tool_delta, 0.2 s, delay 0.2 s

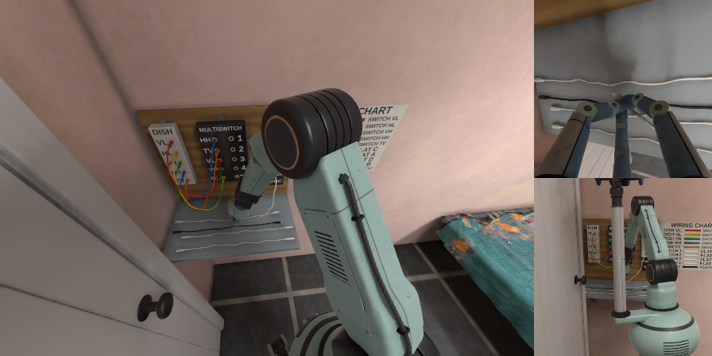R -134 641 439, -30 92 25, 82 38 -42, 0, tips 0 -3 143, 9 2 146, -9 3 145. Base. Head -25 43. Camera 1544, 0 69 73, 100 0 0

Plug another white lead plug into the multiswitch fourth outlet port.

R485514456505517521536t500522483i464482467m535482468
